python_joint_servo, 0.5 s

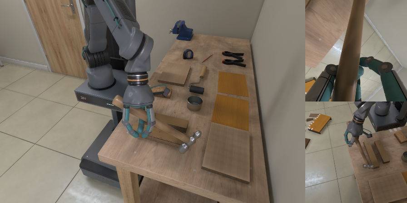R joints -50 27 89 -29 50 33, 480 431 1072, 38 17 -91, 89 19 41, 7, tips 0 7 132, 12 7 147, -12 6 147. Torso joints 506. Camera 823 595 1502, -73 -26 -63, -34 94 0
arm.servo_j([-0.873, 0.463, 1.560, -0.499, 0.872, 0.581])
arm.gripper.move(0.007)
arm.move_thumb(0.000, 0.007, 0.132)
arm.move_index(0.012, 0.007, 0.147)
arm.move_middle(-0.012, 0.006, 0.147)
torso.move(0.506)

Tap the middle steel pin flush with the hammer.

arm.servo_j([-0.695, 0.490, 1.436, -0.081, 1.194, -0.008])
arm.gripper.move(0.008)
arm.move_thumb(0.000, 0.009, 0.130)
arm.move_index(0.011, 0.007, 0.147)
arm.move_middle(-0.011, 0.007, 0.147)
